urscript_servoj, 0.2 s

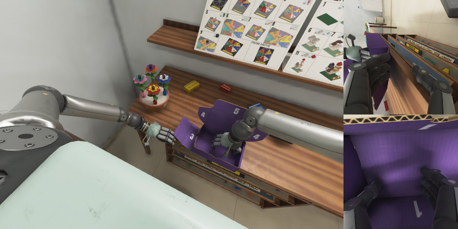R joints 75 22 -108 88 -63 -16 65, 510 -89 781, 8 3 -100, 1 100 3, 82, tips 0 -51 145, 23 48 147, 0 49 147, -23 49 147. L joints 46 62 -98 89 -10 37 31, 421 189 779, 11 -88 -46, -2 46 -89, 46, tips 0 33 145, 23 -31 147, 0 -31 147, -23 -30 146. Torso joints 785. Base. Camera 118 34 1502, 53 26 -81, 44 -90 0
servoj([1.3153, 0.3885, -1.8775, 1.5364, -1.0936, -0.2864, 1.1372]) # right
rq_move(89) # right
set_thumb([0.000, -0.051, 0.145]) # right
set_index([0.023, 0.048, 0.147]) # right
set_middle([0.000, 0.049, 0.147]) # right
set_ring([-0.023, 0.049, 0.147]) # right
servoj([0.7983, 1.0747, -1.7144, 1.5512, -0.1751, 0.6402, 0.5368]) # left
rq_move(161) # left
set_thumb([0.000, 0.033, 0.145]) # left
set_index([0.023, -0.031, 0.147]) # left
set_middle([0.000, -0.031, 0.147]) # left
set_ring([-0.023, -0.030, 0.146]) # left
set_torso([0.785])
set_base([0.000, 0.000, 0.0000])

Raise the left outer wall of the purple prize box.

servoj([1.3061, 0.3700, -1.8914, 1.5225, -1.0963, -0.3085, 1.1460]) # right
set_index([0.023, 0.052, 0.148]) # right
servoj([0.9962, 1.0700, -1.7728, 1.6357, -0.3557, 0.5542, 0.5835]) # left
set_ring([-0.023, -0.031, 0.147]) # left
set_base([0.000, 0.000, 0.0003])
